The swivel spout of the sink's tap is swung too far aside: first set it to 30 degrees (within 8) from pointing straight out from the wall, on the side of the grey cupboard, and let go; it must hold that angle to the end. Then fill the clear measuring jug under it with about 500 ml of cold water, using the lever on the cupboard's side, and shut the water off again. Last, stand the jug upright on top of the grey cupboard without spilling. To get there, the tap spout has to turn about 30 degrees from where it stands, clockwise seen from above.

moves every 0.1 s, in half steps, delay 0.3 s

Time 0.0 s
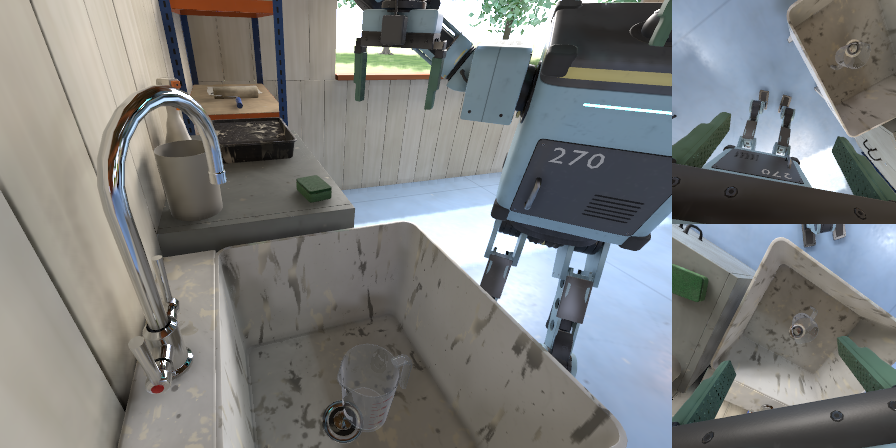C531 R525526391500600499589500454110e525480469 L608501352499600500411499546110e680469333

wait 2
R495500501499502502500
R487500502496504502500
R479500504494506503500e501506514
R471500506492506505500e502506520
R464500509490508506500e502510524
R457500510487512506500e502516529
R450502510486512508500e502520532
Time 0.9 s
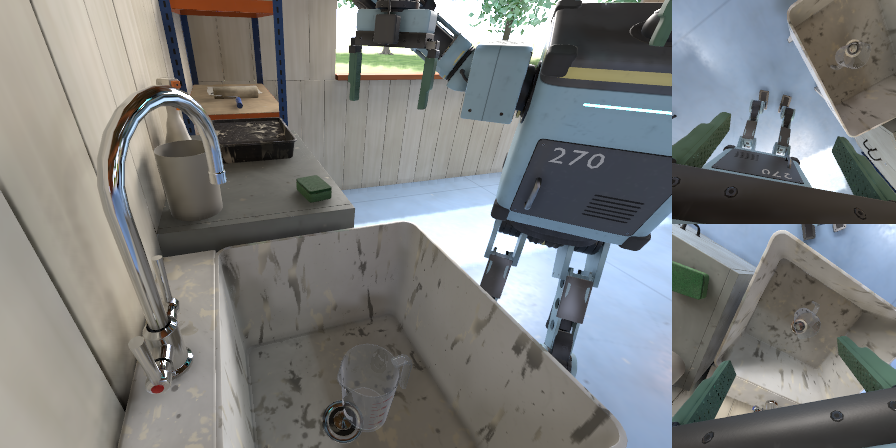C531 R521526392497600496587500451110e525481471 L608501352499600500411499546110e680469333

R446502512485512510500e501522533
R442504515484514511500e501526538
R440506515482516510500e499530537
R438510514482514510500e498536534
R435510512481512512500e498538531
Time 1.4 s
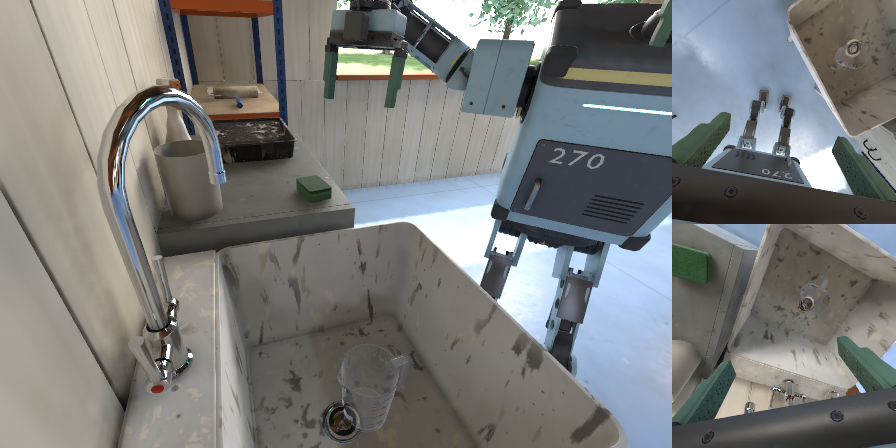C531 R507526396488598483581499441110e525487480 L608501352499600500411499546110e680469333

R436514511483512513500
R438516510481512512500
R441518505482510510500e494548522
R444518500484508511500e492546514
R450520494486506512500e490546508
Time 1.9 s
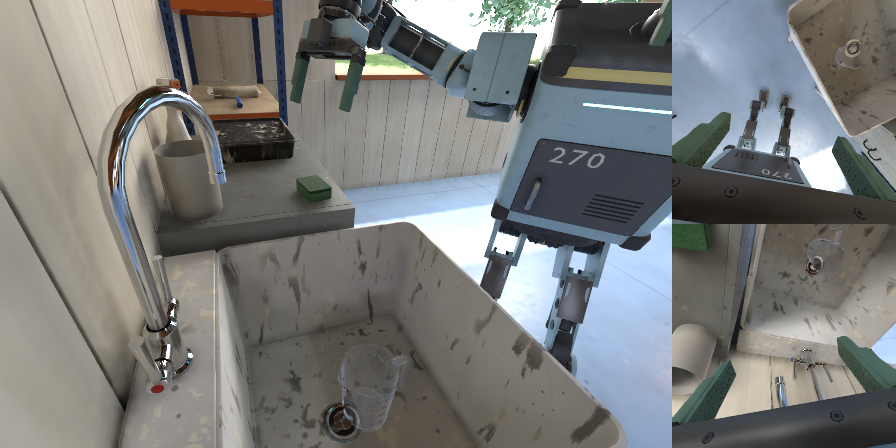C531 R488530399474591467573496431110e524498489 L608501352499600500411499546110e680469333

R455520490486504512500e490544506
R458518484486504512500e488544500
R462514478487502513500e489538496
R469514474489500514500e487538490
R472508472489498514500e489532491
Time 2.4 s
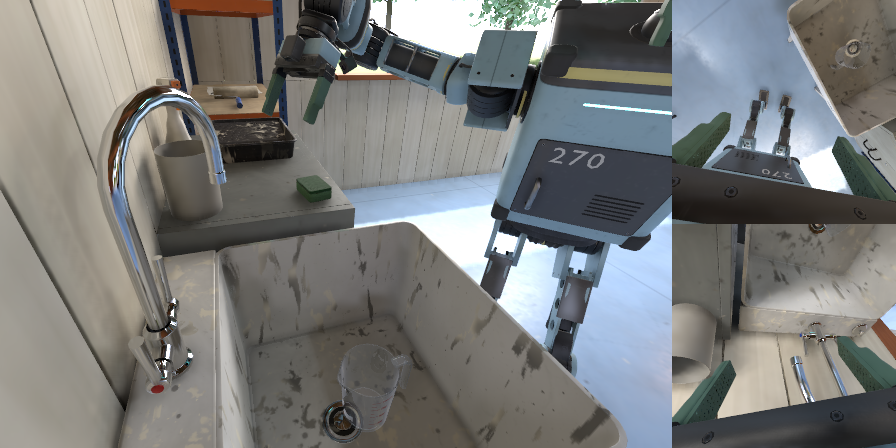C531 R476535397464583458570494429110e522510491 L608501352499600500411499546110e680469333

R476506470490498513500e490524489
R480506472493498512500e489522487
R484502472493496512500e489522484
R489498472494496510500e491518488
R491500476495498509500
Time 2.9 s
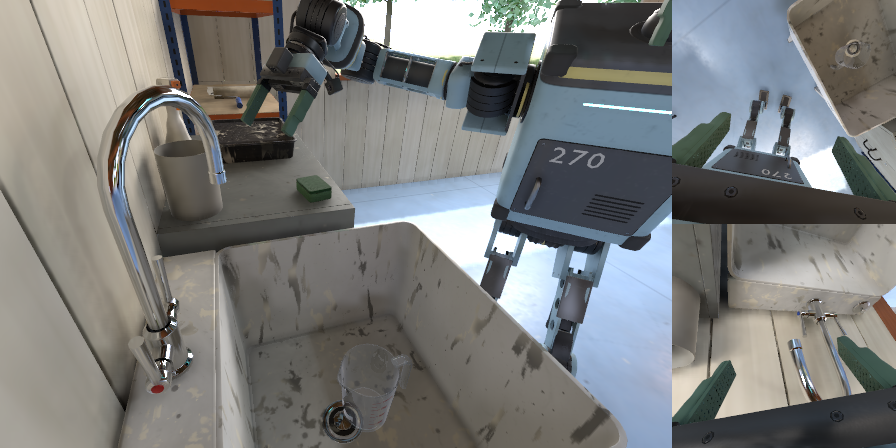C531 R469538390455574450572496430110e519518488 L608501352499600500411499546110e680469333

R492498479495498509500
R496498484496498507500
R497498489498498503500
R500498493499498502500
hold
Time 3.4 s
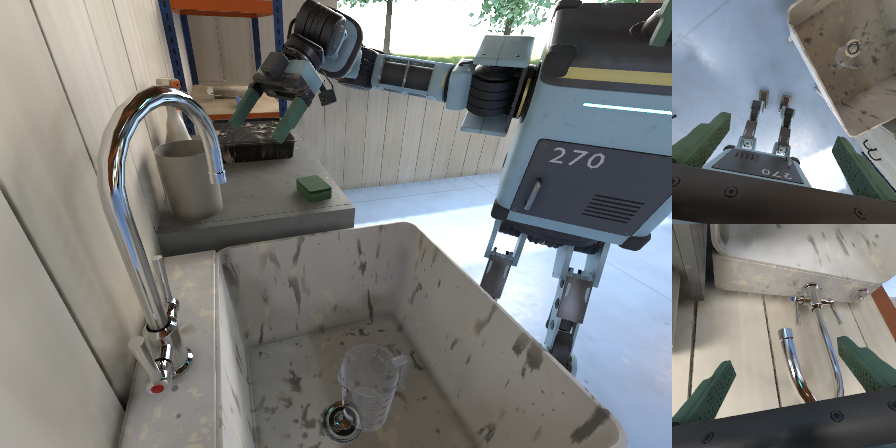C531 R467537383451567445574499433110e517521485 L608501351499600500411499546110e680469333

R500500500
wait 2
R492508493498500503489
R482516483493500508460
R468530467488502512460
R458540454485502514460
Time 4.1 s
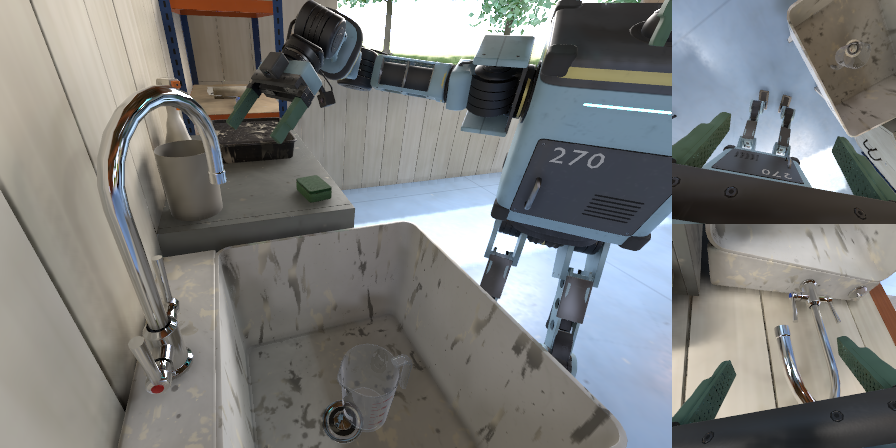C531 R466537382450567444574500433110e517521484 L608501352499600500411499546110e680469333

R453546449486500512472
R456540453489500510484
R468530465
R479518476497500501500
R491508488
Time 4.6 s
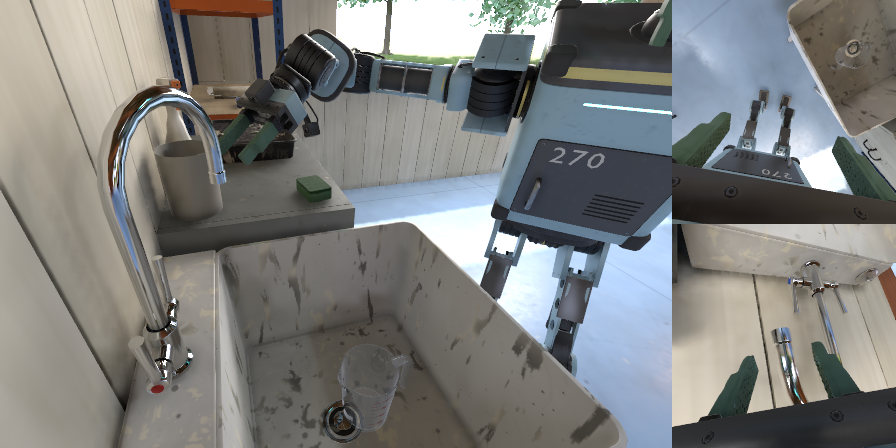C531 R457547372444555438574501433050e513525478 L608501351499600500411499546110e680469333

R498502496
hold
R500500500500500500460
R500500500500500500460
R500500500500500500460
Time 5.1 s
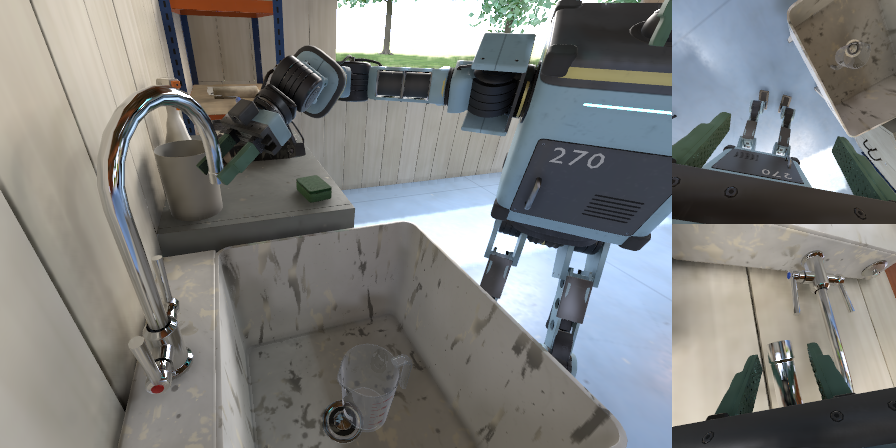C531 R453550368443553437574500433050e512527474 L608501352499600500411499546110e680469333

R500500500500500500466
R500500500
hold
hold
hold
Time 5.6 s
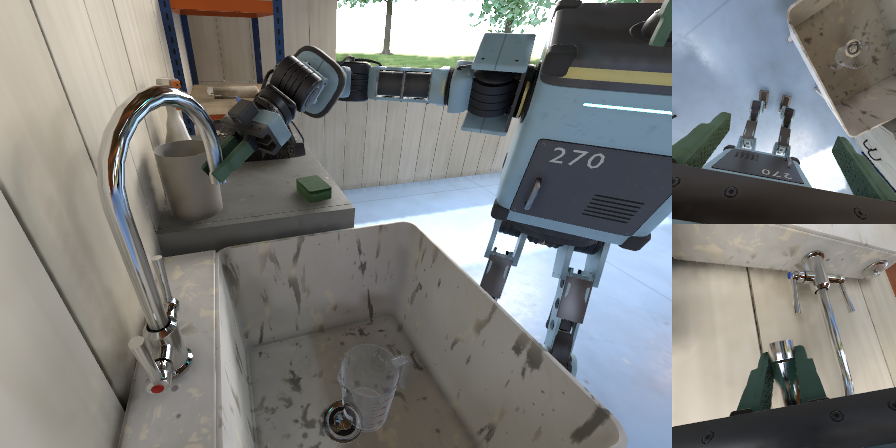C531 R453550368443553437574500433023e512527474 L608501352499600500411499546110e680469333

R511500497
R525500494
R543500486
R554500479
R561500471
R561500464
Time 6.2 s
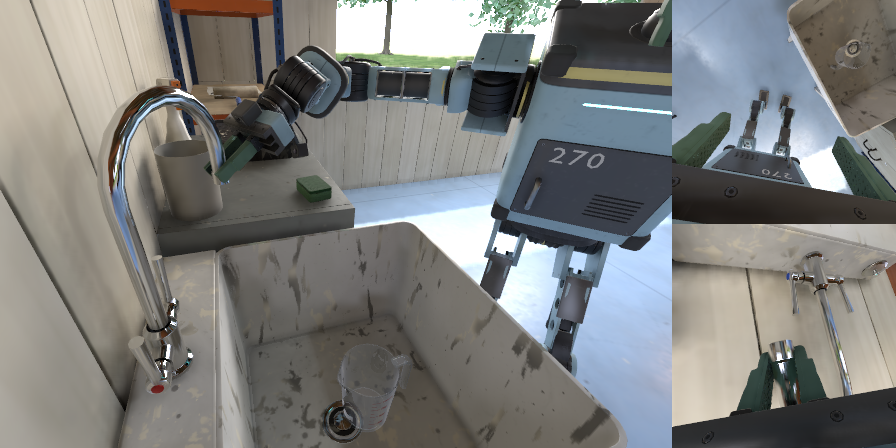C531 R457550367442553438573501432023e512527474 L608501352499600500411499546110e680469333

R558500460e492508474
R552500459e491506472
R541500466
R529500475500496500521
R515500486
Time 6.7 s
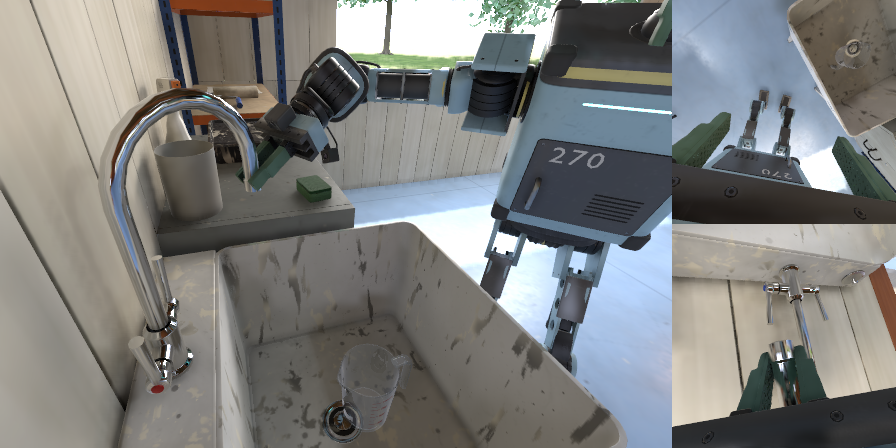C531 R472550359442553438573501432023e511529469 L608501352499600500411499546110e680469333

hold
R500500500
hold
hold
R506494506500500500503
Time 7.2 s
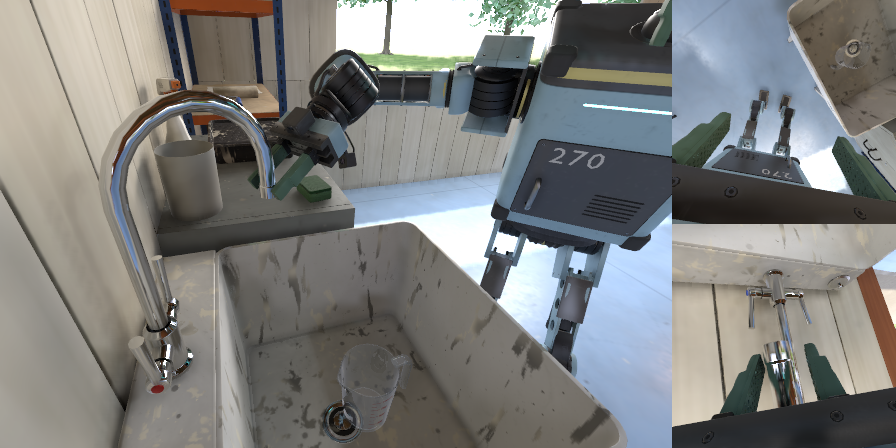C531 R476550355443553437574501433044e510530467 L608501351499600500411499546110e680469333

R516488516500500500512
R536482530503494502500
R551484539506486506500
R557504529513472510500
R556532512520460514500
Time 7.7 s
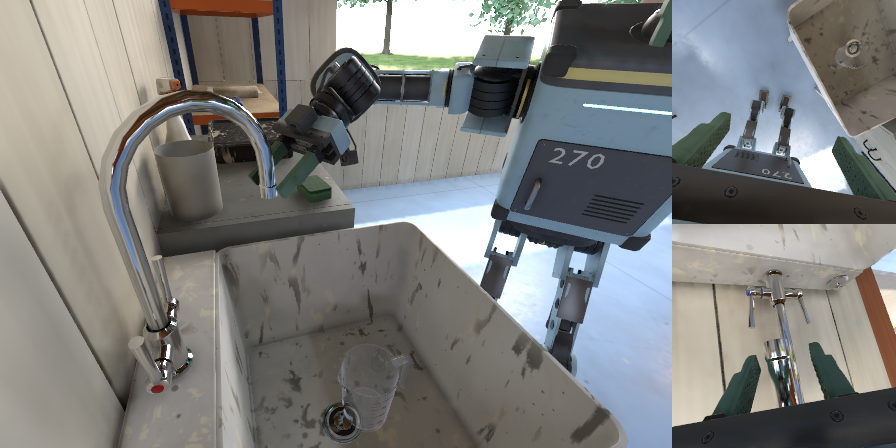C531 R478548358443553437575501433056e511528470 L608501351499600500411499546110e680469333

R550550497523454516500
R549558492523452516500
R549558492523450516500
R548558494523450516500
R546558493522450518500
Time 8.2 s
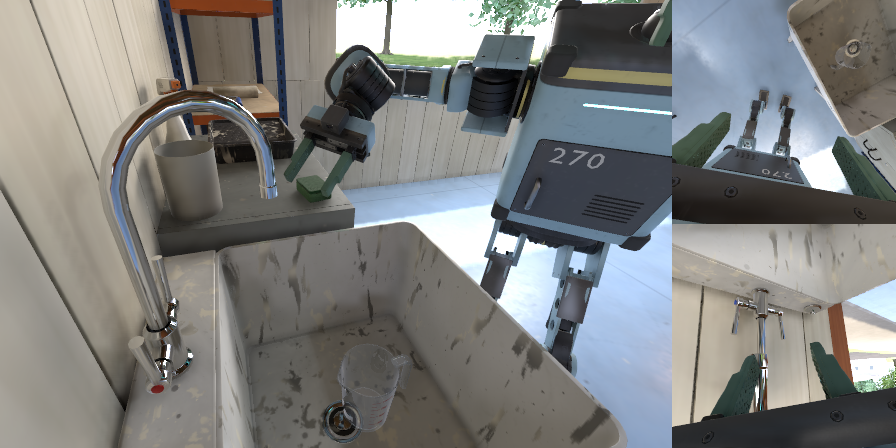C531 R493554362458558430590519462056e514526478 L608501351499600500411499546110e680469333

R546560493522452518500
R547560495523452516500
R546560497523450516500
R546558497522450518500
R546558497522450518500
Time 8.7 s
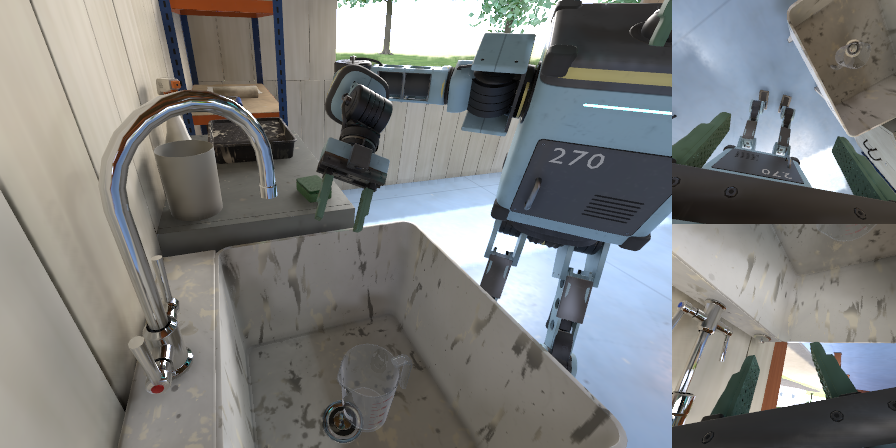C531 R506571360481569430592537511056e513528475 L608501352499600500411499546110e680469333

R545558499523452516500
R543558498522452518500e491518460
R543560498522450518500
R543558498524450519500
R544560500525452517500
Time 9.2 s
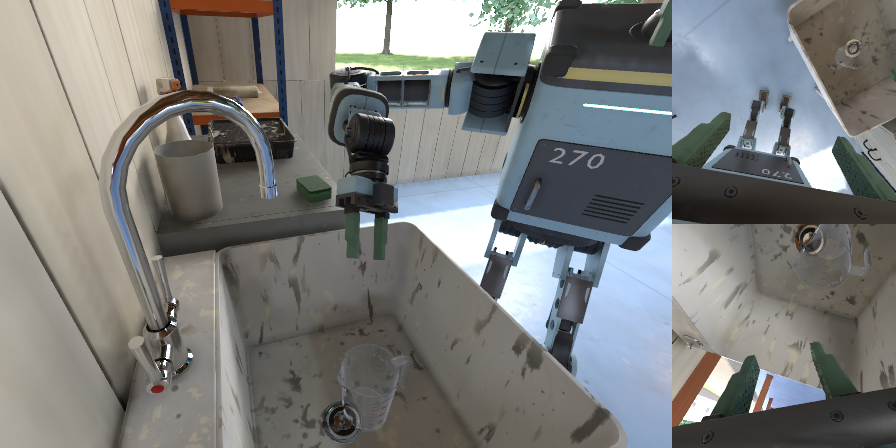C531 R518587359500581442570541558056e510534467 L608501352499600500411499546110e680469333

R541558501522452518500
R539560500522452518500
R538560502522452518500
R534562502523452516500
R530568501523450516500
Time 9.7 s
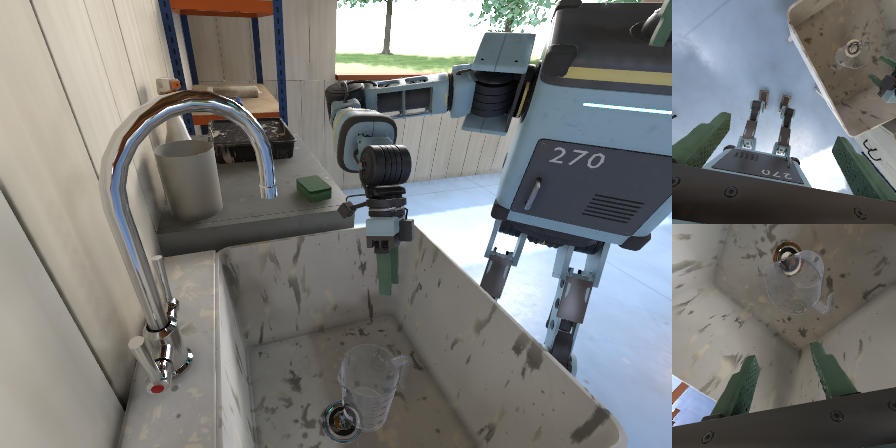C531 R531605359508594466524532592056e509541453 L608501352499600500411499546110e680469333

R522574502522452518500e510526436
R515576502520454517500
R508568502519462516500
R503560502514470511500
R501544503509478508500
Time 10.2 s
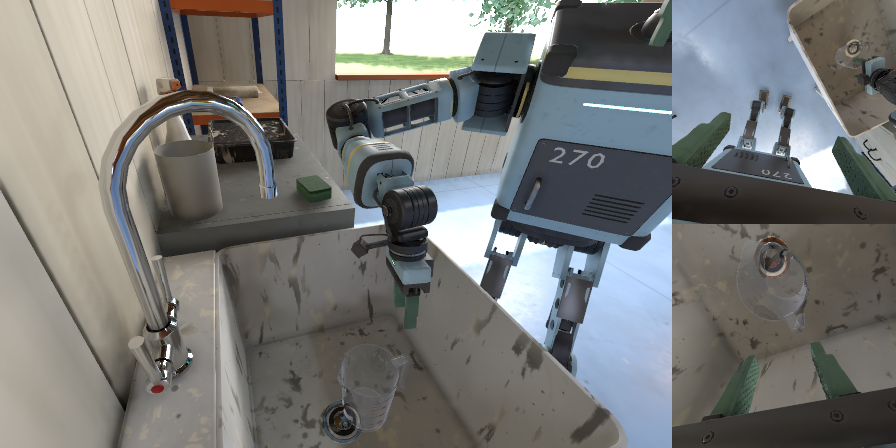C531 R538622360504599487481513597056e512549436 L608501351499600500411499546110e680469333

R499526502507486504500
R499510502
hold
hold
R500500500
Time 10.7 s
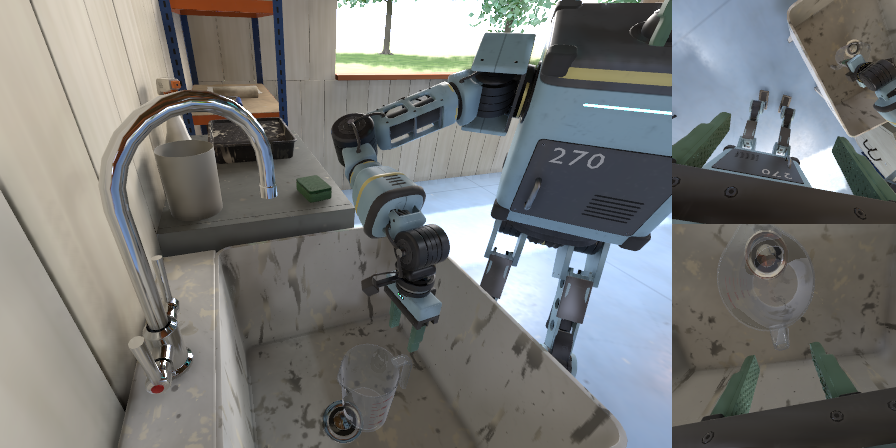C531 R539634360498600499459501591056e514554430 L608501352499600500411499546110e680469333

R500502500499500502500
R499510497
R500524496498500503500
R500546493497502510500
R499564490496504511497
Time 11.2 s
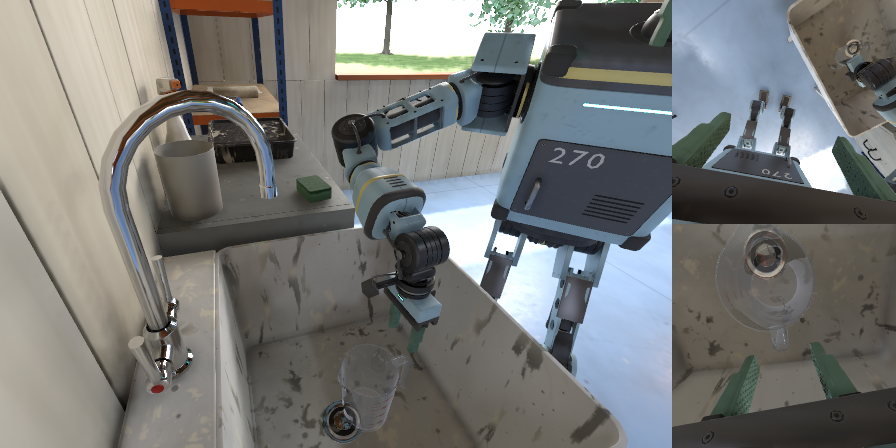C531 R539635360498600498459501591056e514554430 L608501352499600500411499546110e680469333

R497578489496504511500
R493582489493504512497
R492578490494502510500e523534481
R491568492496502507500e520526482
R491548495
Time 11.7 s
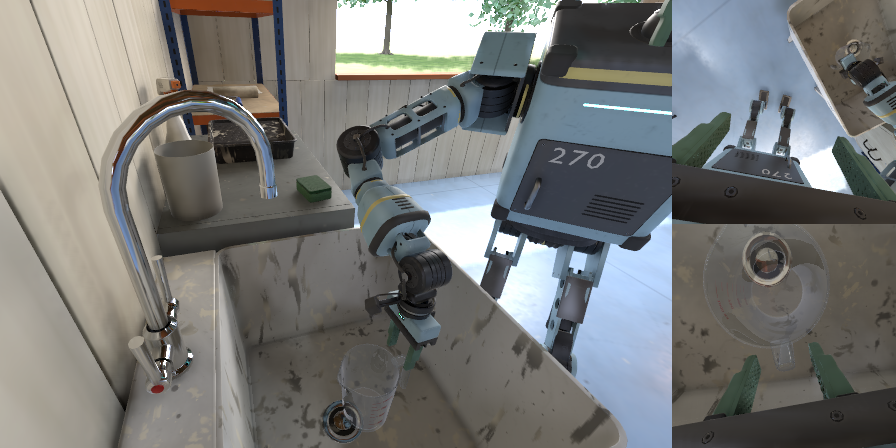C531 R538652358488599495461500592050e519563425 L608501351499600500411499546110e680469333

R495530497499500502500
R497514498499500502500
hold
hold
R502500501500500500460
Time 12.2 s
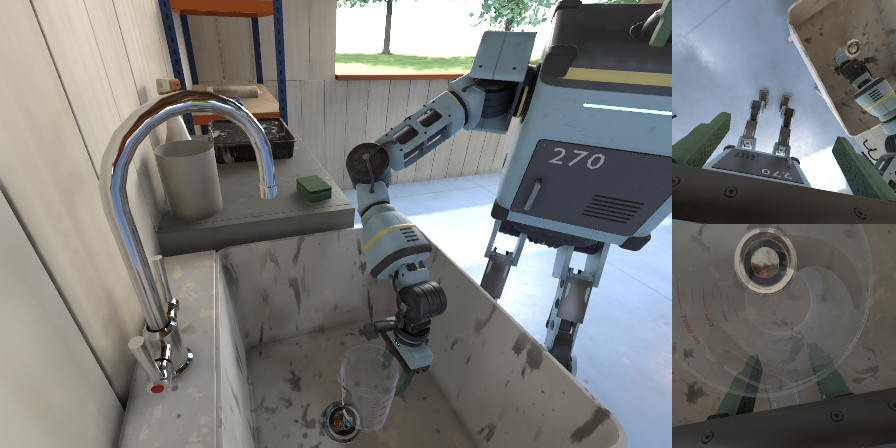C531 R536664357484598493462501592050e523568422 L608501352499600500411499546110e680469333

R500500500500500500460
R500500500500500500460
R500500500500500500471
R500500500
hold
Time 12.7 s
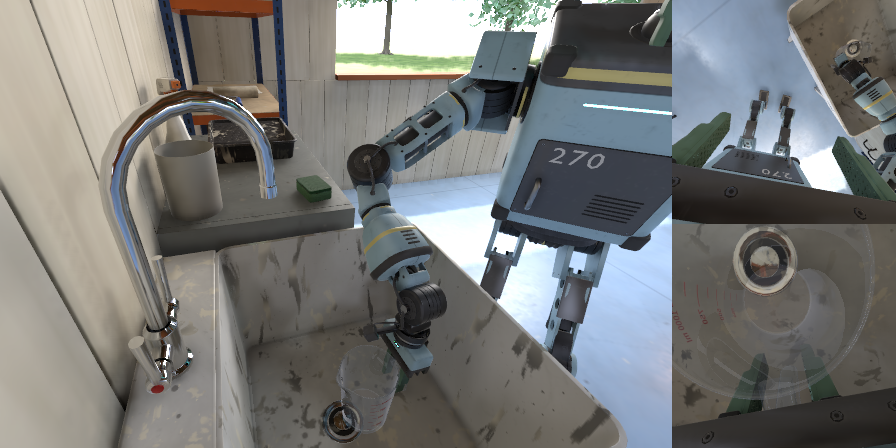C531 R536664357484598493462501592023e523568422 L608501352499600500411499546110e680469333

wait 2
R497490501
R489480503
R470468503500504500500
R449464507500508500500
R429474507499512502500
R414490507499516502500
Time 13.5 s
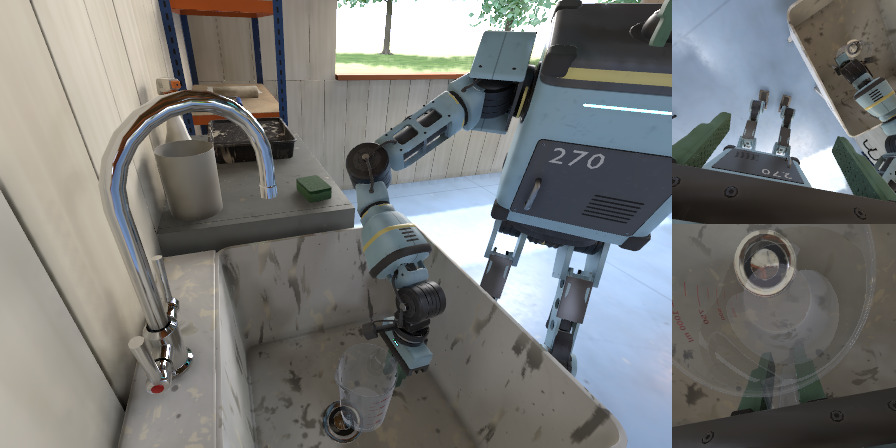C531 R534661357485599493462500593022e521566424 L608501351499600500411499546110e680469333

R409498509499516502500
R406498509499518502500
R406498509499518502500
R410502507499516502500
R426516507500514500500
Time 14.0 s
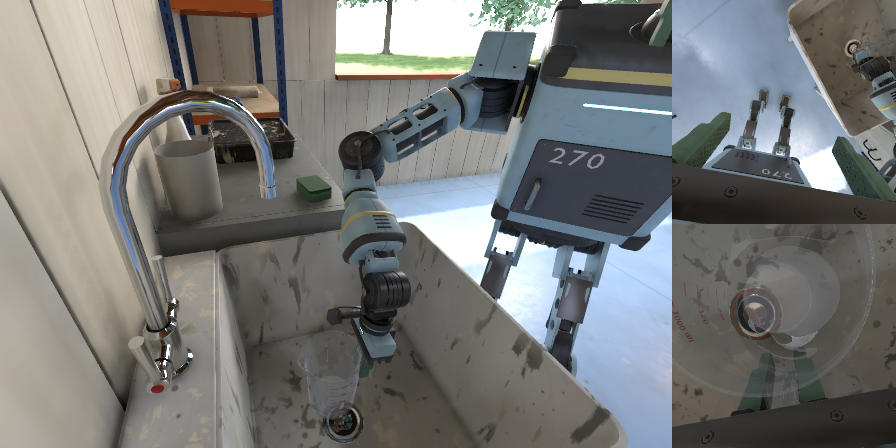C531 R513657359483598495474501597022e518562428 L608501351499600500411499546110e680469333

R447530503500510500500
R471532502501506503500
R489524498499502502522
R498512499
R499504502
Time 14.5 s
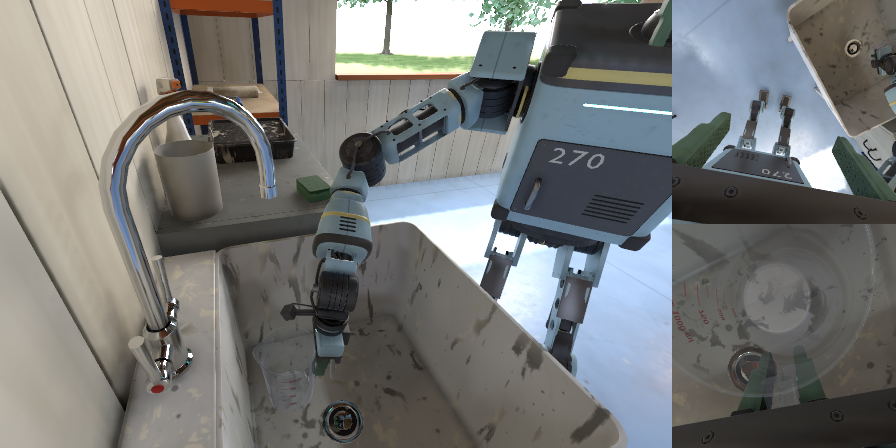C531 R494661361484599497487501599022e521565425 L608501351499600500411499546110e680469333

hold
hold
hold
R503486499
R506470501e485476510
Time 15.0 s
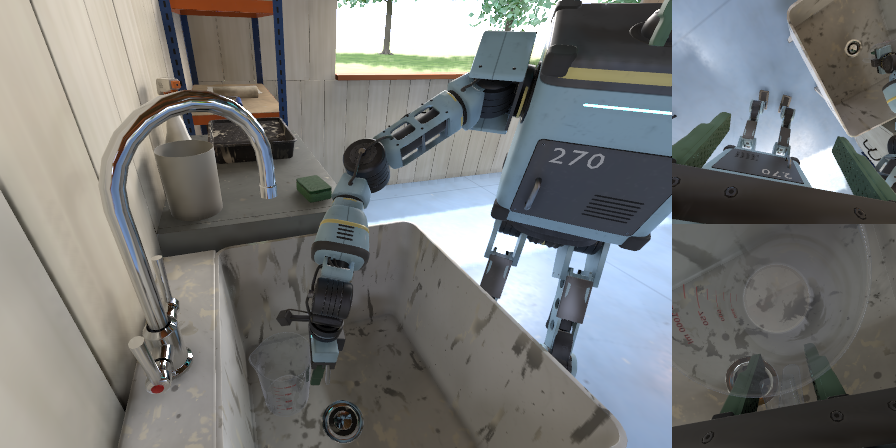C531 R493664361483599497487501599044e521566424 L608501352499600500411499546110e680469333

R511442502
R514420504
R511402504498504496500
R505394503493512491500
R493400500486522485500
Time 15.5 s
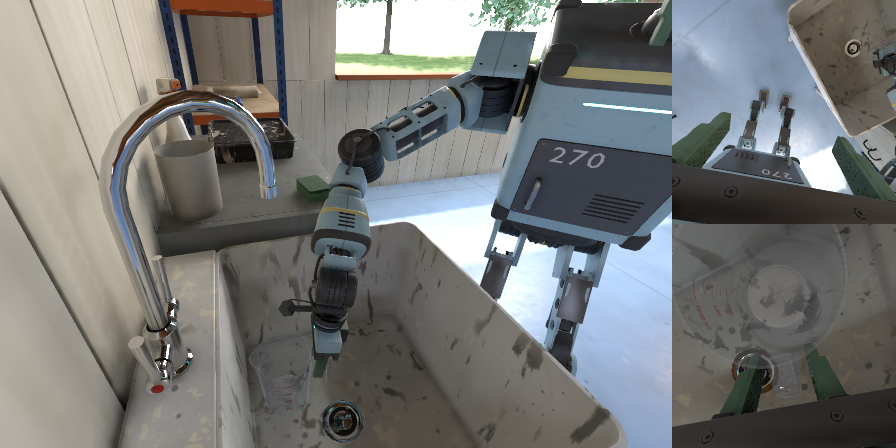C531 R495652362483598497488501599044e516558429 L608501351499600500411499546110e680469333

R479412499478532478500
R468426499474540473500
R463436496473542470500
R458440496472542469500
R458438496472544469500
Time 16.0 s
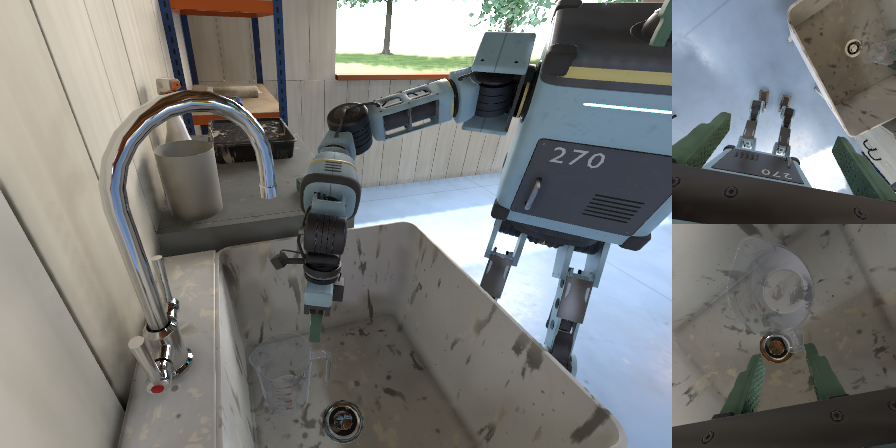C531 R492627362496599484512517598044e511548442 L608501352499600500411499546110e680469333

R457438498471544471500
R456438495471542471500e497480533
R455438497471542471500
R455436497471542471500
R455436497471544471500
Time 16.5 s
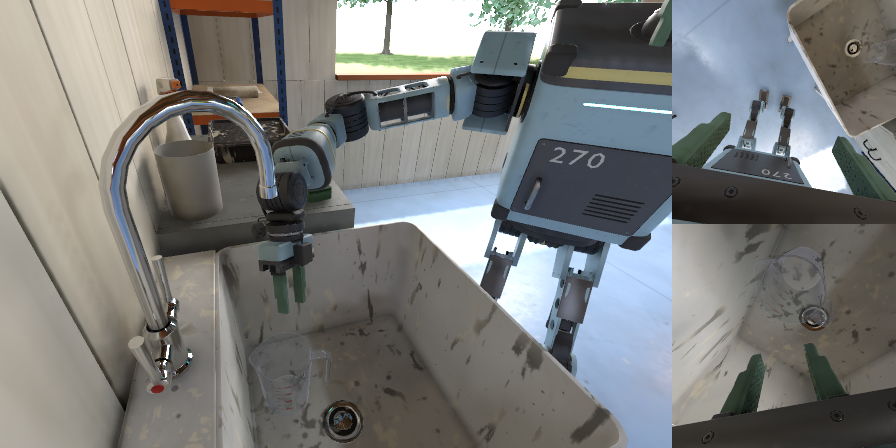C531 R480609361511588454560532574044e510543452 L608501352499600500411499546110e680469333

R455438497472544469500
R453436498472542469500
R452436499472542472500
R450436498472542472500
R448436497471542471500
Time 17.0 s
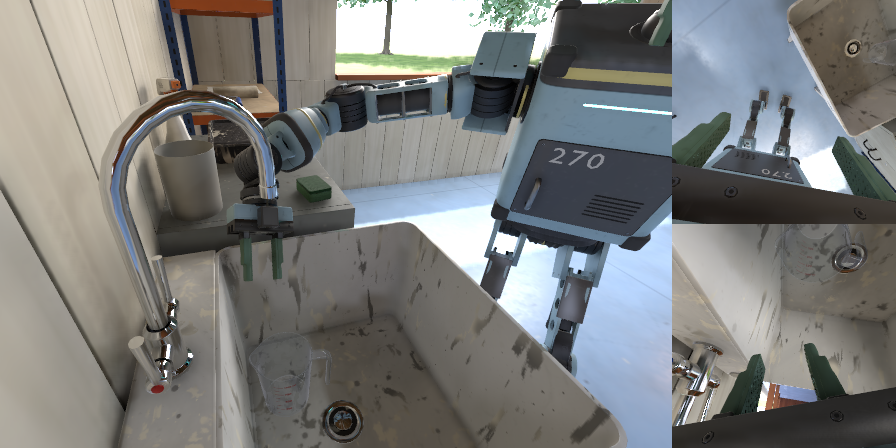C531 R468594360509571430588527538044e510540459 L608501352499600500411499546110e680469333

R442438489471542471500
R435444480472542472497
R432456469475536476500
R434468463481530482500e496510451
R449480468488520488500e496506451
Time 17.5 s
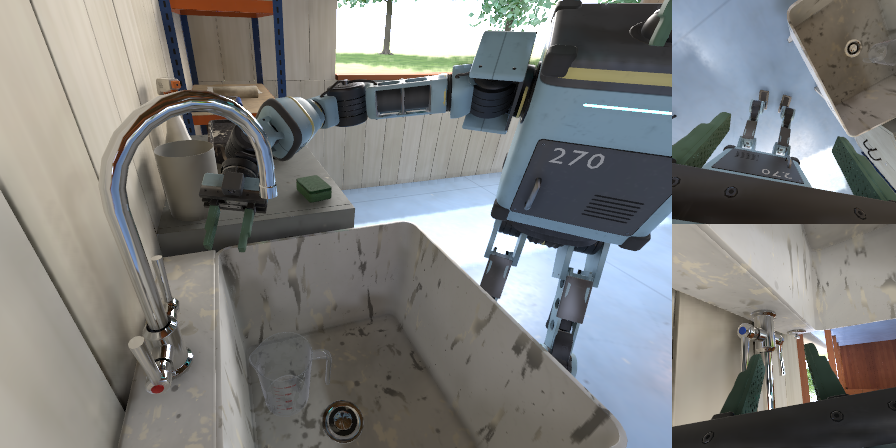C531 R453577358493549413600506495043e510539461 L608501352499600500411499546110e680469333

R468488476492512493500e497506461
R486496489e500504481
R495498497
hold
hold
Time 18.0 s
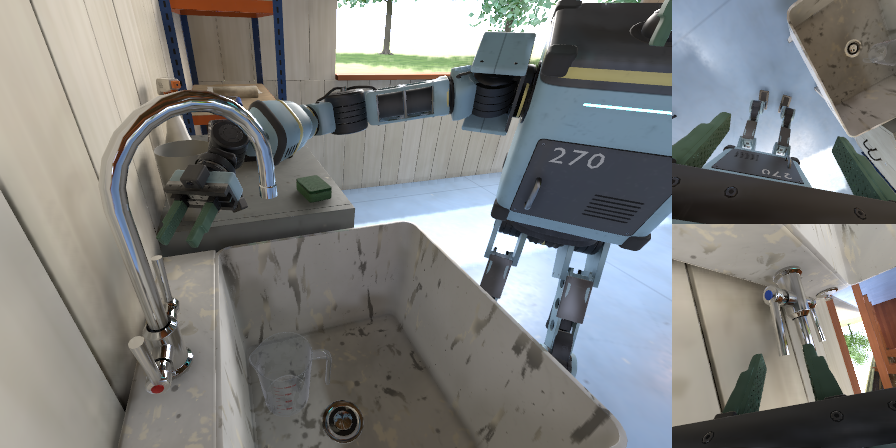C531 R441572351483541410597493479041e509542450 L608501351499600500411499546110e680469333

R500508488
R495514476500500500495
R492522458
R488526446
R489522452
R491514469
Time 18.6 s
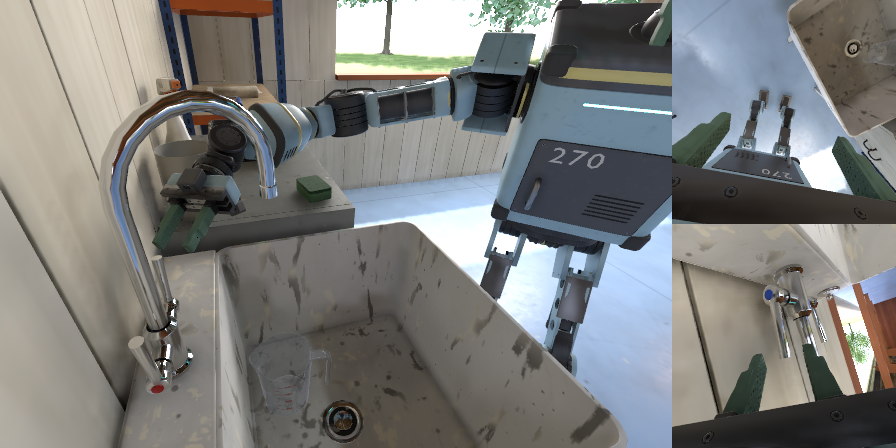C531 R440575346483541410597494479036e510544444 L608501352499600500411499546110e680469333

R496506486
hold
hold
R500500500500500500464
hold
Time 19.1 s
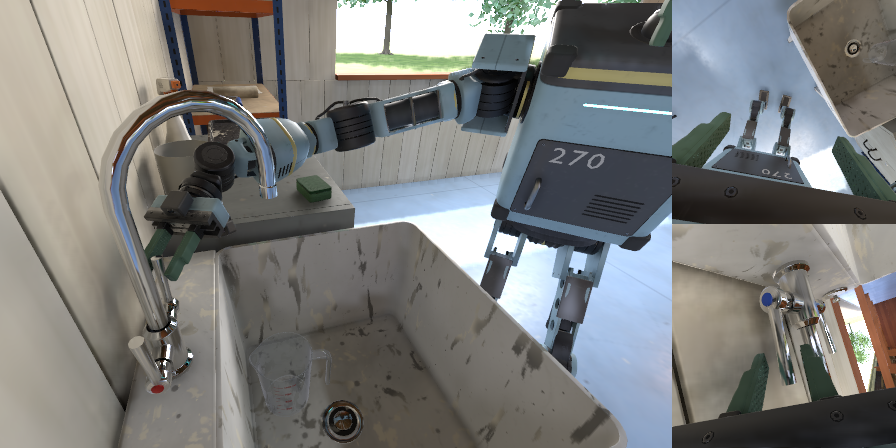C531 R439578339483541410598493479036e511545431 L608501351499600500411499546110e680469333

hold
hold
hold
hold
hold
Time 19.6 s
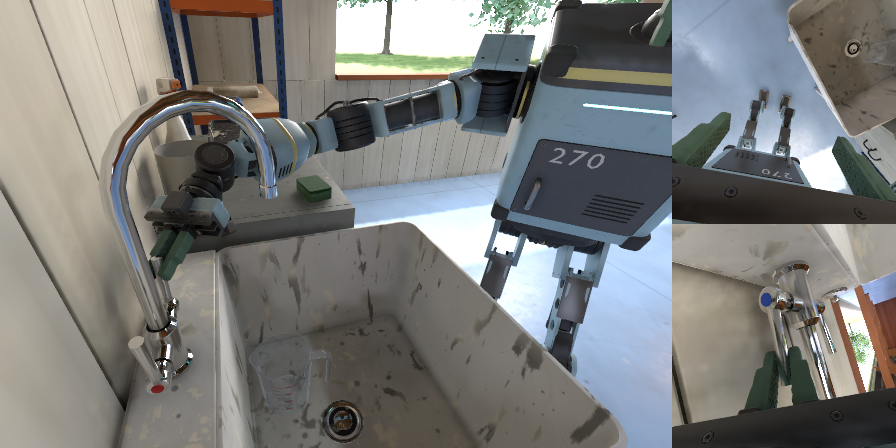C531 R439578339483541410598494479013e511545431 L609501351499600500411499546110e680469333

hold
R502500501499498506500
R507500504500496512500
R510500506502494520500
R515502506505490526500
R517504507507488532500
R517504507507488532500
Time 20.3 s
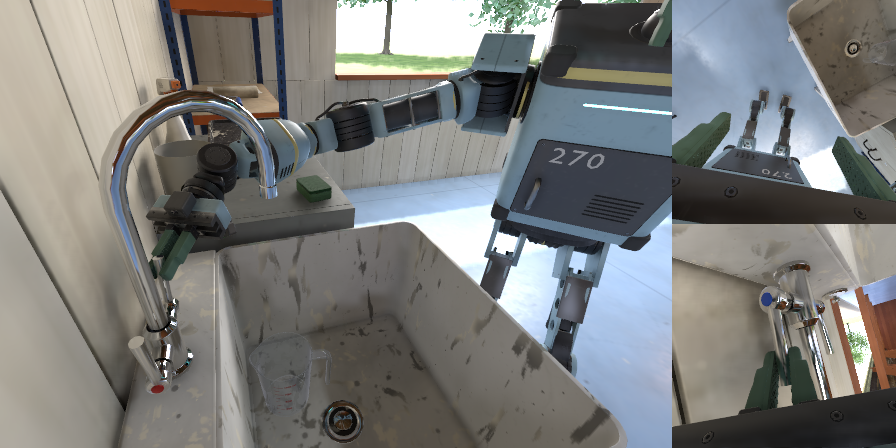C531 R440578339482539410598503482013e511547435 L608501351499600500411499546110e680469333

R515506509507490532500
R514506508507490532500e497498528
R514508508507488532500e498498522
R512508507506488534500
R512508507507490535500
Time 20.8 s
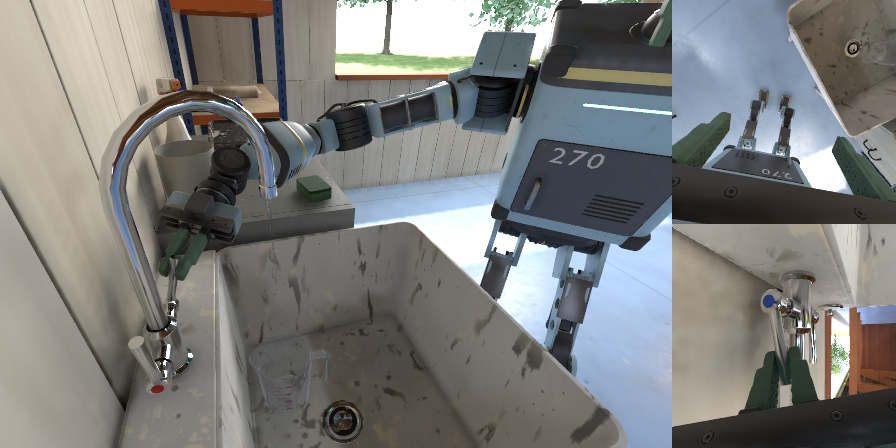C531 R444579340481537409596527491013e511548443 L608501351499600500411499546110e680469333

R512510507507490535500
R509510508507490535500
R509510508506490536500
R509510508506490536500
R508512507508490537500
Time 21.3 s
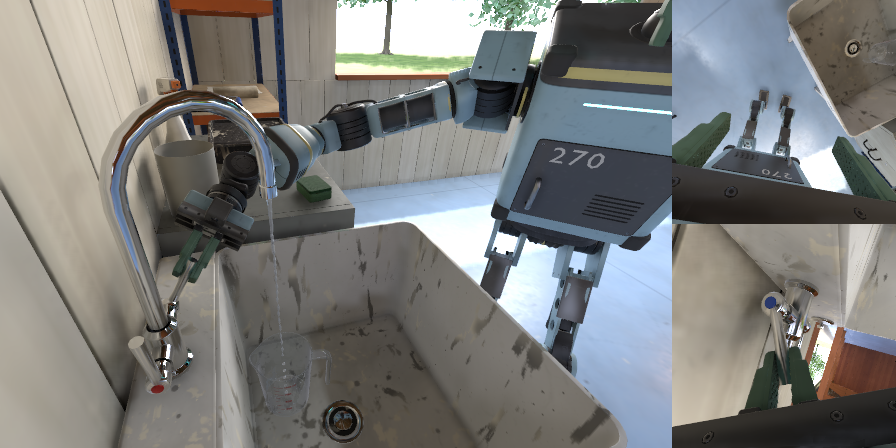C531 R448581342480535409584554503013e511550447 L608501351499600500411499546110e680469333

R506512506508490537500
R506512506508490537500
R505512503507490539500e503504511
R505512503505490538500
R503512502505490538500
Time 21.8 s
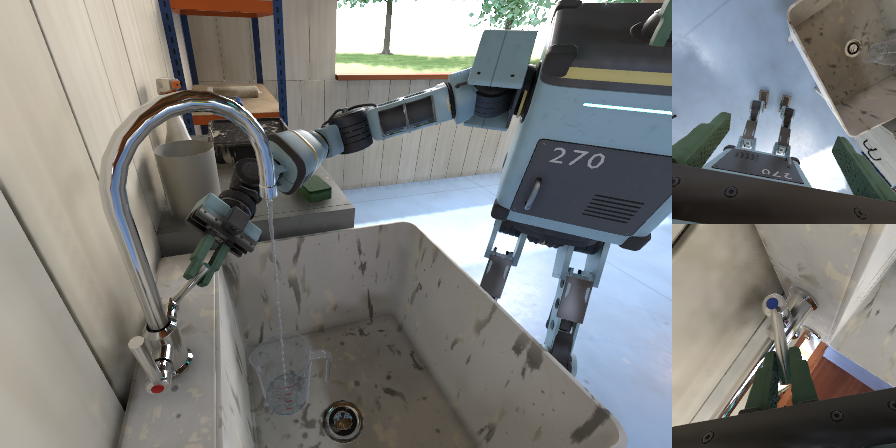C531 R451584343479534408559579516013e512553451 L609501351499600500411499546110e680469333

R503510502506492536500
R501508503505494531500
R499506502504496525500
R497502501502498515500
hold
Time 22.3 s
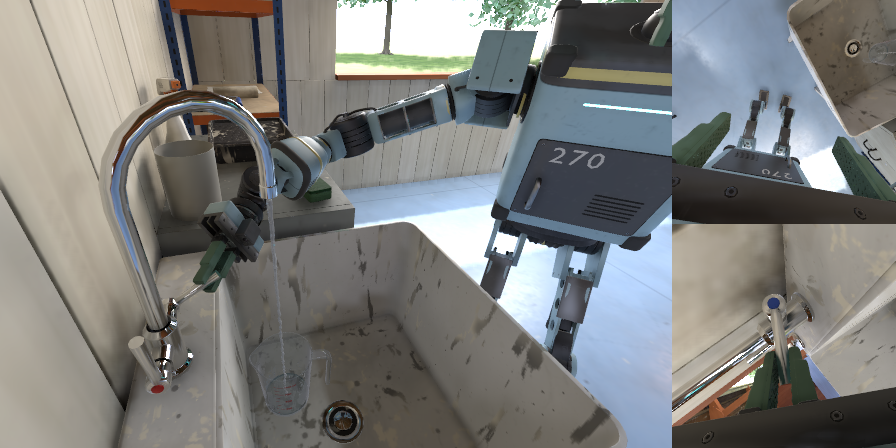C531 R453588344478532408533591524013e514556453 L608501351499600500411499546110e680469333

hold
hold
hold
hold
hold
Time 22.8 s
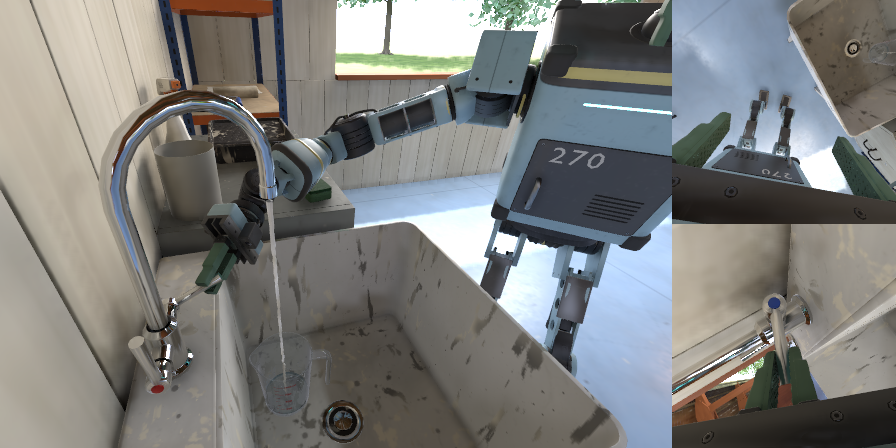C531 R453588344478533408530592526013e514557452 L608501352499600500411499546110e680469333

hold
hold
hold
hold
hold
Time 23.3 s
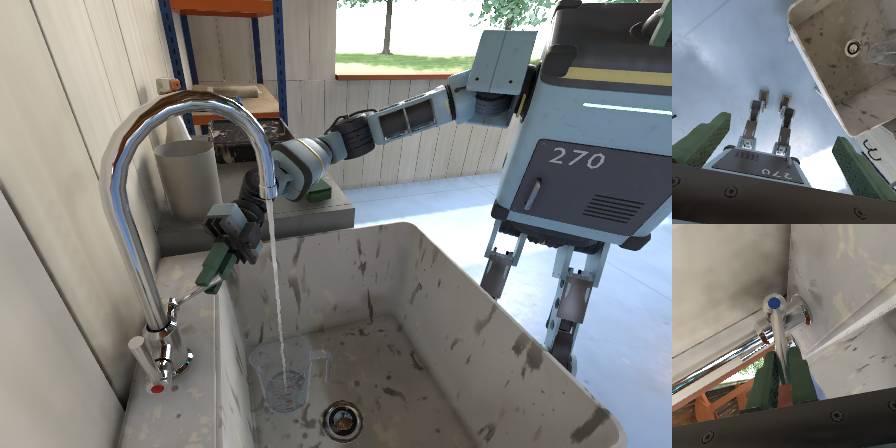C531 R453588344478533408530592526013e514557452 L609501352499600500411499546110e680469333

hold
hold
hold
hold
hold
